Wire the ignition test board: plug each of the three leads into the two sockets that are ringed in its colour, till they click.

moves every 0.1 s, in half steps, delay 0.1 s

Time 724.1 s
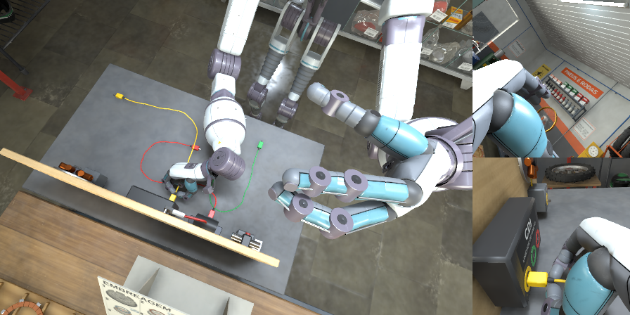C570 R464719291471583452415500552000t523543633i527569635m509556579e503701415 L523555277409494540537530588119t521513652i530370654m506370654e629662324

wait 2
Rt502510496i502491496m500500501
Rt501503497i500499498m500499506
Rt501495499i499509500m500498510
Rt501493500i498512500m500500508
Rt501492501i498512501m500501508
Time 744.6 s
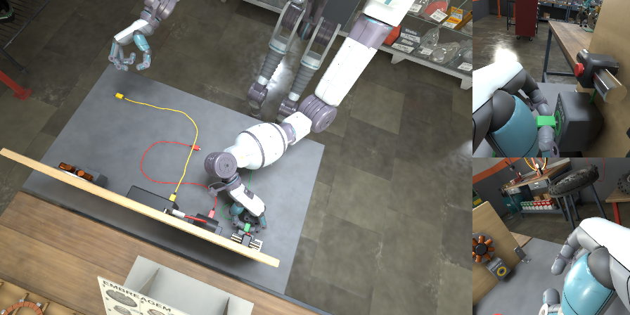C570 R423684392508557418401499489012t524535633i526581635m509554593e463672551 L525719262494575434402509520001t521456631i526424636m509444579e592703369

L494498488512500531500
L494500488
L493500490497502490500
L493500492494502478500
L493500492495502484500
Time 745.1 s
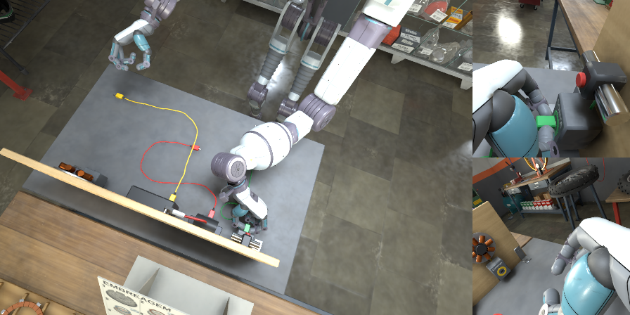C570 R423684392508557418401499490012t524535633i526581635m509554593e463672551 L524719262482577439402492519001t521456631i526424636m509444579e592704370

L495498494498500493500
L495498494
hold
L495498494500502500500
L496500492497508500500
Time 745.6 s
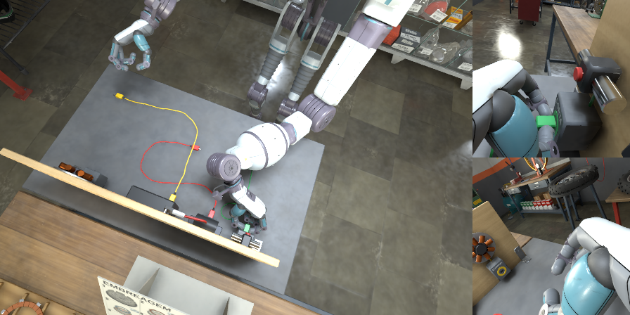C570 R423684392508557418401499490012t524535633i526581635m509554593e463672551 L525719261487576437402500519001t521456631i526424636m509444579e591703369

L497500490497512500500
L497500490497510500500
hold
L496500495
L500500497
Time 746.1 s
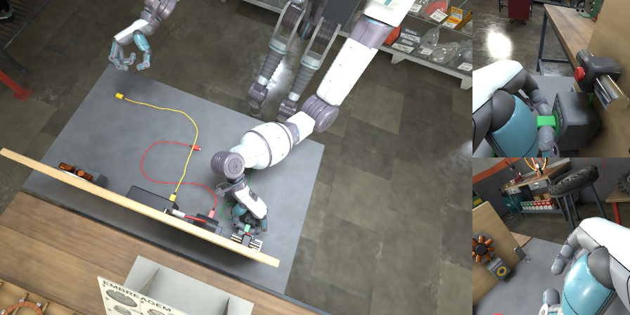C570 R423684392508557418401499490012t524535633i526581635m509554593e463672551 L525719261483575436403500525001t521456631i526424636m509444579e595705370

L500500500
L502500501
L500500500
L500500497t505480491i505523487
L498500496t505484493i504519490m500499498
Lt504488495i503516492
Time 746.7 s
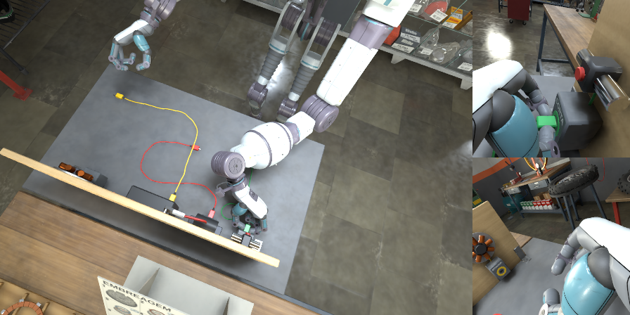C570 R423684392508557418401499490012t524535633i526581635m509554593e463672551 L525719261483575436403500525001t522456631i526424636m509444579e595705371

hold
Lt504485493i502518490
Lt504488495i503515493m500500501
Lt501496499i501505498
Lt501500500i501500500m500501500
Lt500501500i500499500m500500499
Li500499500
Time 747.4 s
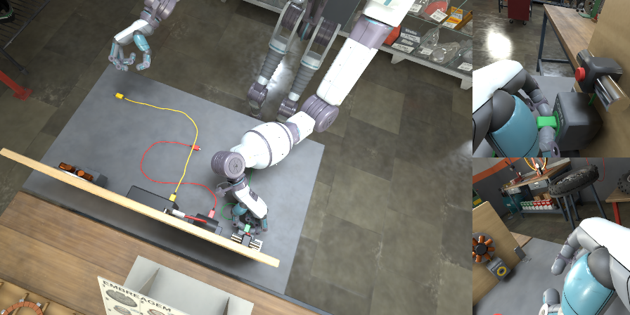C570 R423684392508557418401499490012t524535633i526581635m509554593e463672551 L525719261483575436403500525004t522457632i527423636m509444577e595705370

Lt501501500i500499500
Lt501503500i500497500m500500501
Lt501507501i499495499m500501505
Lt502507501i499495499m500501507
Lt501504501i499497499m500500507
